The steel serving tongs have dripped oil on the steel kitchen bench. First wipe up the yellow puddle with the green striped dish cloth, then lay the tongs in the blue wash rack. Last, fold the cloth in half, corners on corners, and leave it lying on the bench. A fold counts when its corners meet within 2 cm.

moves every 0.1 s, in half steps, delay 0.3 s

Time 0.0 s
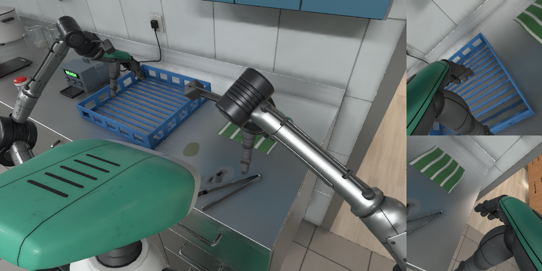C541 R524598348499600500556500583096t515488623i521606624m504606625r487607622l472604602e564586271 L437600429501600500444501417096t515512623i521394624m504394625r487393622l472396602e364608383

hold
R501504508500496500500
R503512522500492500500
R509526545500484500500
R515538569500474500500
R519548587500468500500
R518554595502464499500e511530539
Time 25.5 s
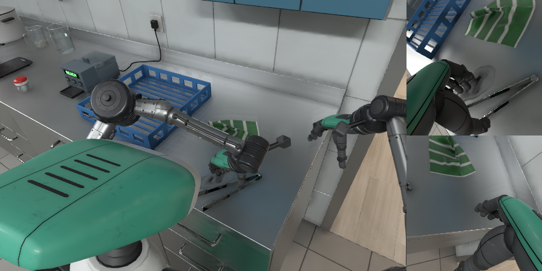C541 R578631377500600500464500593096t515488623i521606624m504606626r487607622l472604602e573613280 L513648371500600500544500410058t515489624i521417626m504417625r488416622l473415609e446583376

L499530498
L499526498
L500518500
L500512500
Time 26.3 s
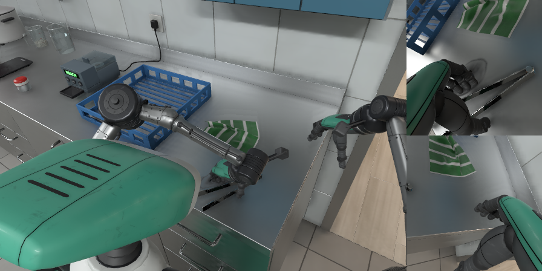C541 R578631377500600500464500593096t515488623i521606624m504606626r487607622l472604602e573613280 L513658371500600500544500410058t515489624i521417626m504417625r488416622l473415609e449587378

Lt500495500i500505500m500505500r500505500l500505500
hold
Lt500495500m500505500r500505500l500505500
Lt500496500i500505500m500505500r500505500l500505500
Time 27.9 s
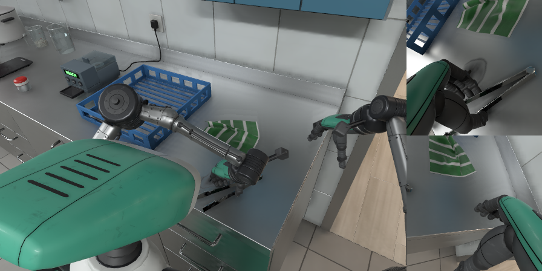C541 R578631377500600500464500593096t515488623i521606624m504606626r487607622l472604602e573613280 L513658371500600500544500410030t515480625i521437626m504435626r488429622l473436609e449587378

Lt501489497i500508497
Li499509498m500504500r500501500l500502500
Lm500503500
Ll500502500
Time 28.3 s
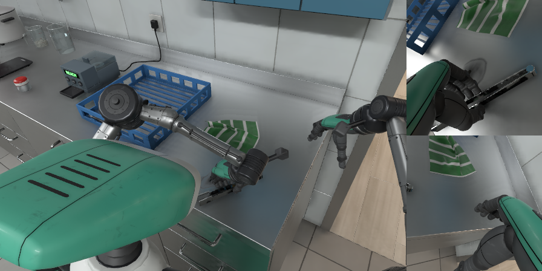C541 R578631377500600500464500593096t515488623i521606624m504606626r487607622l472604602e573613280 L513658371500600500544500410012t515466622i521441624m504437624r488432621l473438609e449587378

Lt501494499i500506498m500503499l500503500
L500496500r500501500
L499494498m500502500
L499484498t501493498i500507498m500502500l500501500
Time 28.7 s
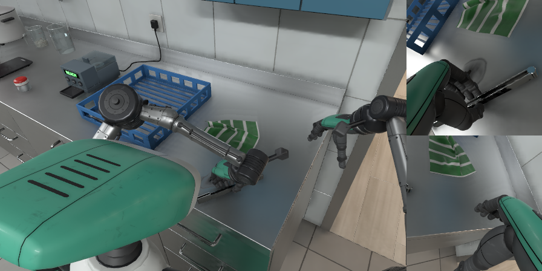C541 R578631377500600500464500593096t515488623i521606624m504606626r487607622l472604602e573613280 L513658371500600500544500410010t515466622i521443624m504440624r488432621l472441609e449587378

L498472501l500501500
L498456501t501492498m500502499e489480491
L500442500m500503499l500501500e487474487
L499442498
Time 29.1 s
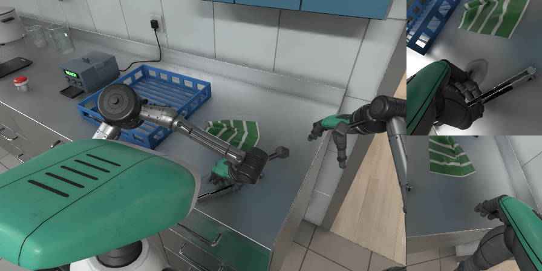C541 R578631377500600500464500593096t515488623i521606624m504606626r487607622l472604602e573613280 L513654371500600500544500410009t515466623i521444624m504441624r488433621l472443609e448586377

L499454498i499507498l500501500
L500474500t501491498m500503499
L500488500
hold
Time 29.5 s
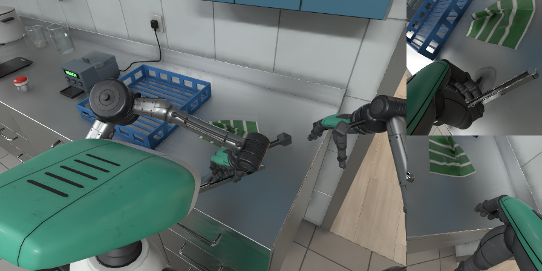C541 R578631377500600500464500593096t515488623i521606624m504606626r487607622l472604602e573613280 L513643370500600500544500410009t515466623i521444625m504442624r488433621l472444609e446582375

Lt501490497i500508497m500504499l500501500
hold
L497492503500502500500
L494478506
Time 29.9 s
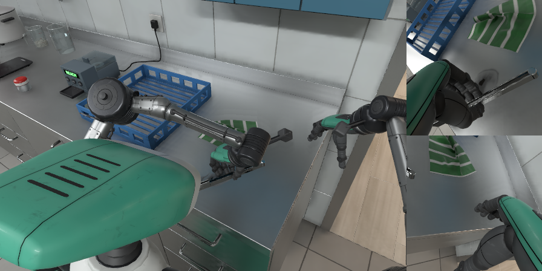C541 R578631377500600500464500593096t515488623i521606624m504606626r487607622l472604602e573613280 L513643370500600500544500410008t515466623i521444625m504442624r488433621l472444609e445581375

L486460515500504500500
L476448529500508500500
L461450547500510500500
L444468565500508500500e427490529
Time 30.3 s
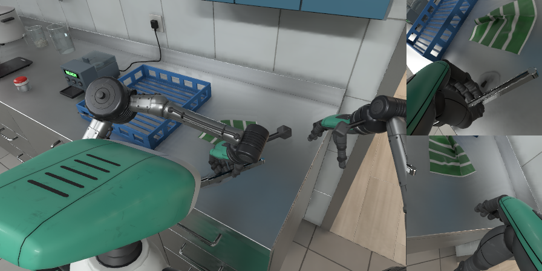C541 R578631377500600500464500593096t515488623i521606624m504606626r487607622l472604602e573613280 L511637373500600500542500409008t515466623i522444625m504442625r488433621l472445609e443580376

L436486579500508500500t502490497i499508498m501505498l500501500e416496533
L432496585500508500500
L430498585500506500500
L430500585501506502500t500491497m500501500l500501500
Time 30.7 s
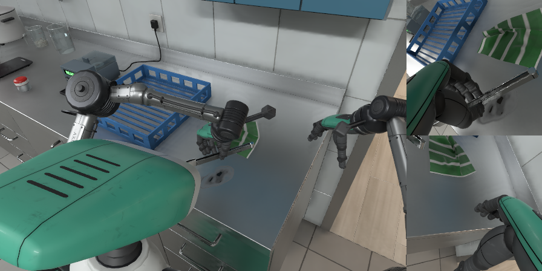C541 R578631377500600500464500593096t515488623i521606624m504606626r487607622l472604602e573613280 L500631387500600500536500407008t515466624i521444625m504443625r488433621l472446609e428578381

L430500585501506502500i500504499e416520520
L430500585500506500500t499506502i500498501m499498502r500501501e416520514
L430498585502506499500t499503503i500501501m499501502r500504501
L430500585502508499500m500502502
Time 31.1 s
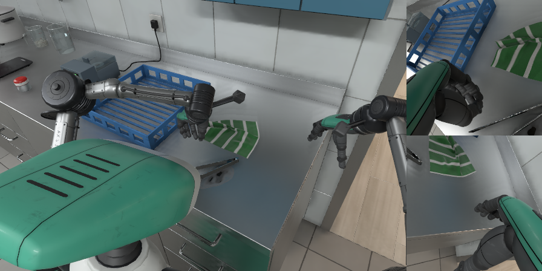C541 R578631377500600500464500593096t515488623i521606624m504606626r487607622l472604602e573613280 L487632403500600499532499405000t516459621i521449624m505446623r488433621l472447609e410582388

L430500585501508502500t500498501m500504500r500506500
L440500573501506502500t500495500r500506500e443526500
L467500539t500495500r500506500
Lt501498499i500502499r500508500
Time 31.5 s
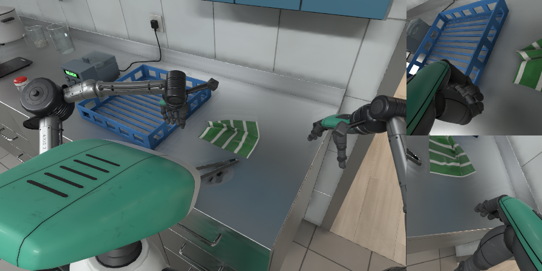C541 R578631377500600500464500593096t515488623i521606624m504606626r487607622l472604602e573613280 L471631423500600499526499403000t515462624i521449625m504448625r488439622l472447609e393589390

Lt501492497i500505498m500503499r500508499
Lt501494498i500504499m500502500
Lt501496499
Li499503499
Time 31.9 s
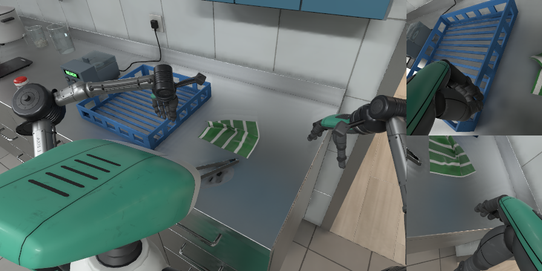C541 R578631377500600500464500593096t515488623i521606624m504606626r487607622l472604602e573613280 L468631426500600500525500403000t515459624i521449625m504450625r488447622l472447609e389590389

L502500495t500501500i499499500m500497501r500496501l500497501
L508502487t500514501i501485502m500484502r499486502l498486502
L521506474500498500500t500527501i501476501m500473501r500476501l499475501
L531510462500496500500t500528500i500472499m500472499r500475500l501474500
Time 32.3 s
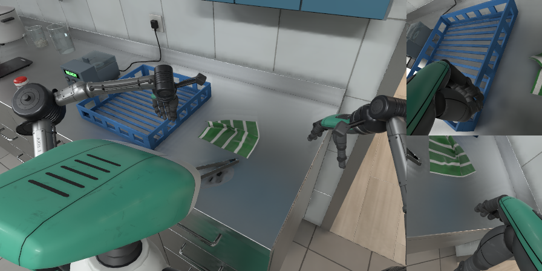C541 R578631377500600500464500593096t515488623i521606624m504606626r487607622l472604602e573613280 L468632425500600500525500403000t515460624i521448626m504449626r488447622l472445610e390590389

L538512451500496500500r501483499l501482499
L541512448500496500500i499489499m500490499r500489499l502490498
L543514445500496500500e547480497
L543514445500496500500i500498500e549480494
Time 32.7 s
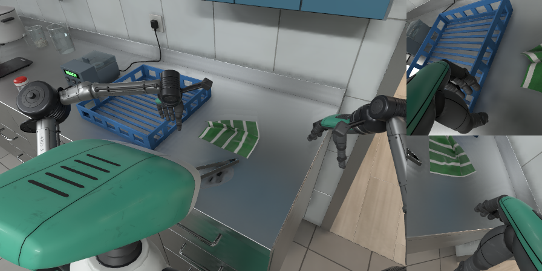C541 R578631377500600500464500593096t515488623i521606624m504606626r487607622l472604602e573613280 L474634418500600500527500404051t515487625i521421626m504420626r487422622l472418611e395588390

L543512445499496498500e551484493
L543514445499496498500e551488495
L543514447500496500500
L541516448
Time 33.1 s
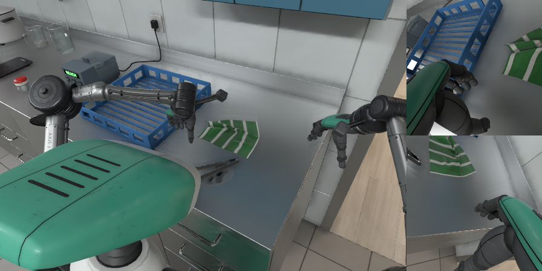C541 R578631377500600500464500593096t515488623i521606624m504606626r487607622l472604602e573613280 L484637406500600500531500405058t515490624i521417626m504416625r487417622l473414609e405585389

L535522454498498501500
L528528463499498498500
L522532471499498498500
L518534477
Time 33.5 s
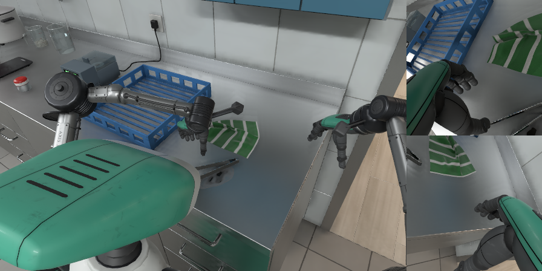C541 R578631377500600500464500593096t515488623i521606624m504606626r487607622l472604602e573613280 L492640396499600500532500405058t515490624i521417625m504416625r487416622l473414609e417583388

L515530482
L511522488e516500497
L506512492
hold
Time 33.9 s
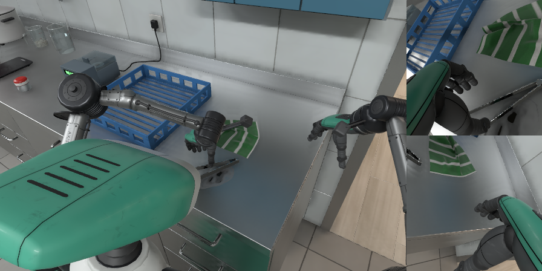C541 R578631377500600500464500593096t515488623i521606624m504606626r487607622l472604602e573613280 L496647391500600500533500406058t515490624i521417625m504416625r487416622l473414609e423585388

hold
hold
L500506500
L500516500
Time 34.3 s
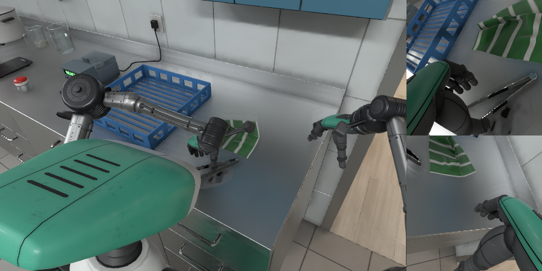C541 R578631377500600500464500593096t515488623i521606624m504606626r487607622l472604602e573613280 L497649390500600500533500406058t515490624i521417625m504416625r487416622l473414609e424585388

L500526500
L500532500
L500530500
L500524500
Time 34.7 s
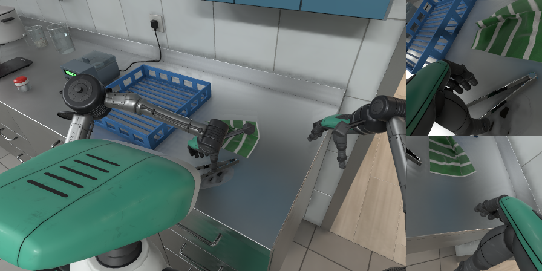C541 R578631377500600500464500593096t515488623i521606624m504606626r487607622l472604602e573613280 L497652390500600500533500406058t515490624i521417625m504416625r487416622l473414609e425586389

L499516498
L499510498
L500504500
L500502500
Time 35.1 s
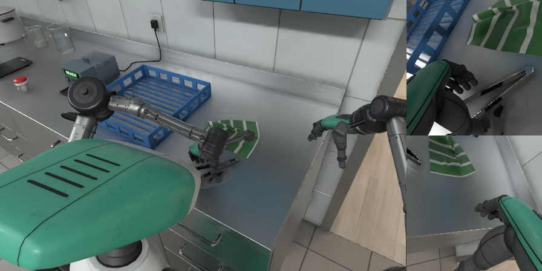C541 R578631377500600500464500593096t515488623i521606624m504606626r487607622l472604602e573613280 L497658390500600500533500406058t515490624i521417625m504416625r487416622l473414609e426588390

hold
hold
Lt500494500i500505500m500505500r500505500l500506500
hold
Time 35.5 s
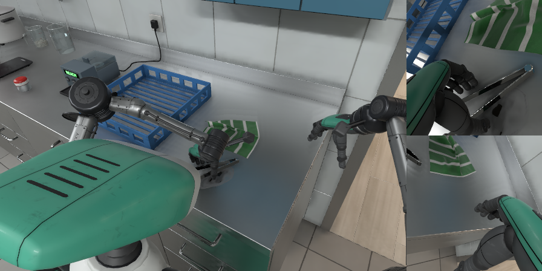C541 R578631377500600500464500593096t515488623i521606624m504606626r487607622l472604602e573613280 L497658390500600500533500406058t515490624i521417625m504416625r487416622l473414609e426588390

Li500505500r500505500
Lt500496500i500505500m500505500r500505500l500505500
Lt500496500i500505500m500505500r500505500l500505500
Lt500496500i500505500m500505500r500505500l500505500
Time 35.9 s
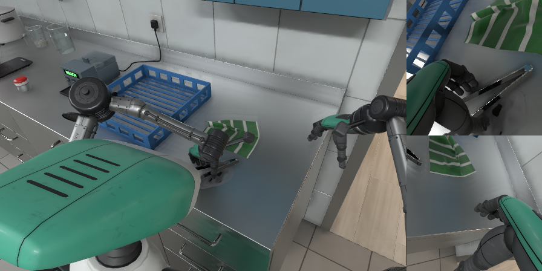C541 R578631377500600500464500593096t515488623i521606624m504606626r487607622l472604602e573613280 L497658390500600500533500406050t515486624i521421626m504421625r487421622l473420609e426588390

Lt500496500i500505500m500505500r500505500l500505500
Lt500496500i500506500m500505500r500505500l500505500
Lt500495500i500506500m500505500r500505500l500505500
Lt500495500i500506500m500505500r500506500l500505500
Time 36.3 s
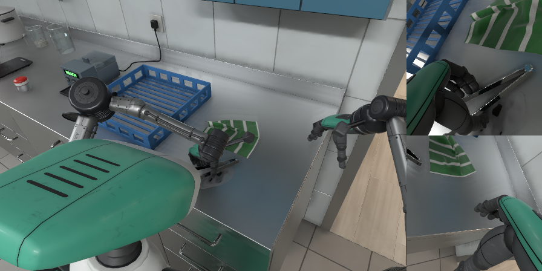C541 R578631377500600500464500593096t515488623i521606624m504606626r487607622l472604602e573613280 L497658390500600500533500406041t515482624i521426626m504427625r487427622l473426609e426588390

Lt500495500i500506500m500505500r500501500l500505500
Lt501500500i500506500m500505500l500505500
Li500506500m500505500l500505500
Li500506500m500500499l500505500
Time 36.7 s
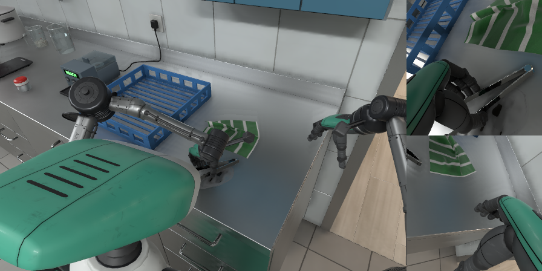C541 R578631377500600500464500593096t515488623i521606624m504606626r487607622l472604602e573613280 L497658390500600500533500406032t515479625i521432626m504433625r487432622l473432609e426588390

Li500507500l500505500
Lt500499500m500498500l500505500
Lt500490499i500505498m500503500r500502499l500503500
Lt501483497i500507497m500506499l500501500
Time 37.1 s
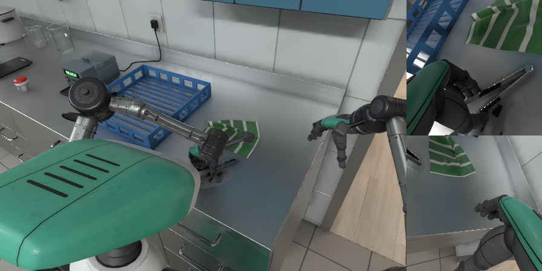C541 R578631377500600500464500593096t515488623i521606624m504606626r487607622l472604602e573613280 L497658391500600500533500406031t515481625i521437627m504434625r487431622l472439609e426588390

Lt502479495i499509496m500507498r500503499
Lt502484496r500501500
Li499510497m500504499l500502500
Lt501494499i500510497r500501500l500503500
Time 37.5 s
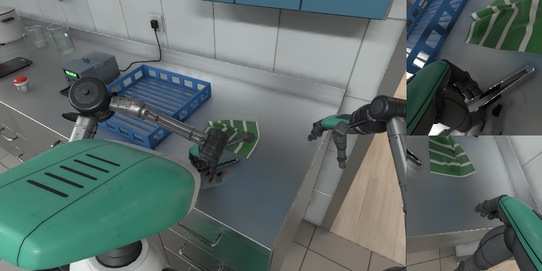C541 R578631377500600500464500593096t515488623i521606624m504606626r487607622l472604602e573613280 L497658390500600500533500406011t516467622i521443624m504440624r487433621l472441609e426588390

Li500510497m501503500
Lt501491498i500510497m501503500l500503500
Lt501489497i499509497m500504500
L500496500t501488497i499509497l500502500
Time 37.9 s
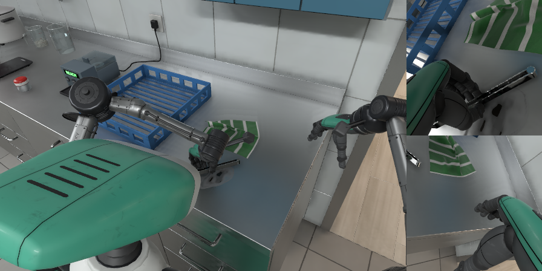C541 R578631377500600500464500593096t515488623i521606624m504606626r487607622l472604602e573613280 L497658390500600500533500406009t515468623i521445624m504442624r487434621l472444609e426588390

L500494500i499510497m500504499r500501500l501502500
L500484500t502487497
L500472500t502487496i499511496m500505498l500502500
L499456498
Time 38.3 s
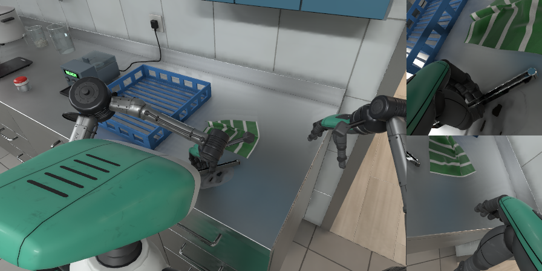C541 R578631377500600500464500593096t515488623i521606624m504606626r487607622l472604602e573613280 L497658390500600500533500406008t515468623i521446625m504444625r487435621l472446609e426588390

L499442498e489474485
L500444500
L499456498
L497472499
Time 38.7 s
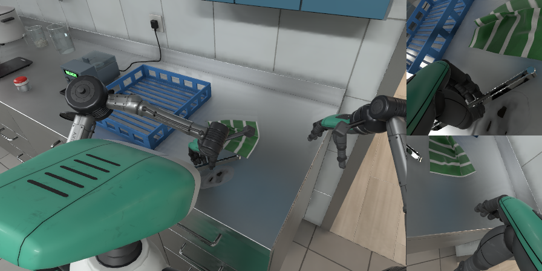C541 R578631377500600500464500593096t515488623i521606624m504606626r487607622l472604602e573613280 L497648390500600500533500406008t515468624i521446625m503445624r487435621l472448609e424585388

hold
hold
hold
L498484505
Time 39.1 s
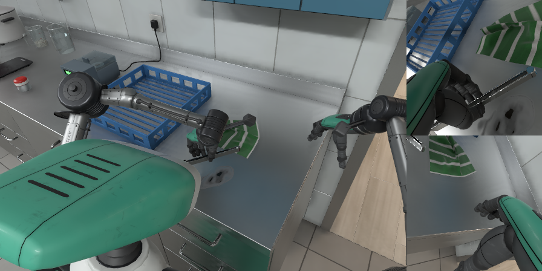C541 R578631377500600500464500593096t515488623i521606624m504606626r487607622l472604602e573613280 L497643390500600500533500406008t515468624i521446625m503445624r487435621l472448609e423583387

L493468511500502500500
L482450521500504500500t501486496m501505498r500501500l500501500
L468446536500506500500
L454458556500506500500
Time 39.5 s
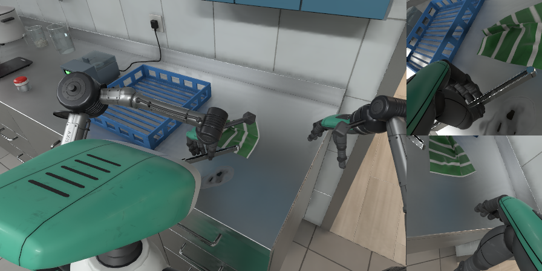C541 R578631377500600500464500593096t515488623i521606624m504606626r487607622l472604602e573613280 L496639392500600500532500405008t515468624i521446625m503445624r487435621l472448609e422582387

L442476571500506500500e425510511
L433492582500506500500e421518510
L432496585500506500500e421524510
L430500585500506500500e425530509
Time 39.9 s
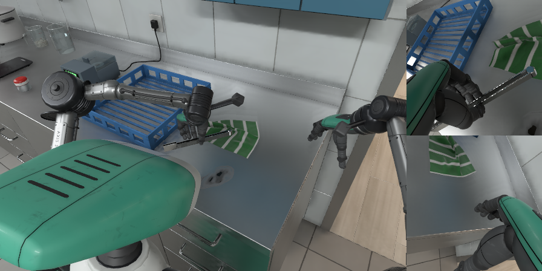C541 R578631377500600500464500593096t515488623i521606624m504606626r487607622l472604602e573613280 L487632402500600500528500404007t515468624i521446625m504445624r487436621l472448609e409583388

L430498585500506500500
L430500585m500506497r500501500l501501500
L430500585503504501500
L430500585503506501500
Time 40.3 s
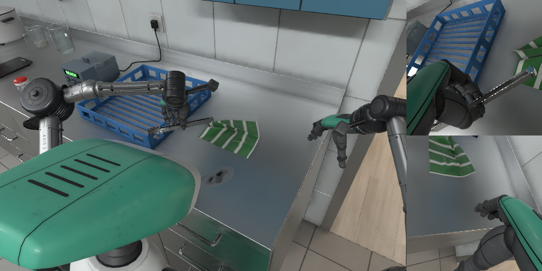C541 R578631377500600500464500593096t515488623i521606624m504606626r487607622l472604602e573613280 L473631420500600499524499403007t515468624i521446625m504445624r487436621l472448609e393589390

L432500585500506500500
L430500585500506500500
L430500585
L430500585502504499500
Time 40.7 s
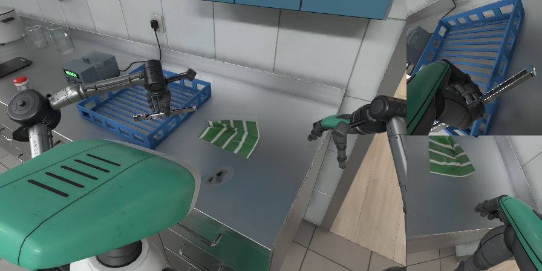C541 R578631377500600500464500593096t515488623i521606624m504606626r487607622l472604602e573613280 L458631438500600499520499402007t515468624i521446625m504446624r487437621l473449610e381597390

L433504582502506499500
L440518573
L451536561500504500500
L467560541
